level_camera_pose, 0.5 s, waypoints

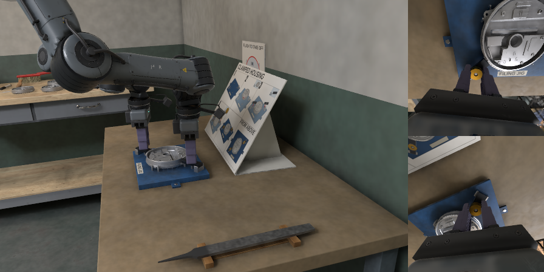R -54 378 881, 0 100 0, 4 0 -100, 27. L -212 376 1001, 0 100 0, 4 0 -100, 26. Base. Camera 431, -2 34 94, 100 5 0
R487594470500600500504500400027 L447594500500600500504500400026 B500500500

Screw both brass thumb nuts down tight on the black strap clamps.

R487594470500600500429500430014 L447594500500600500429500429014
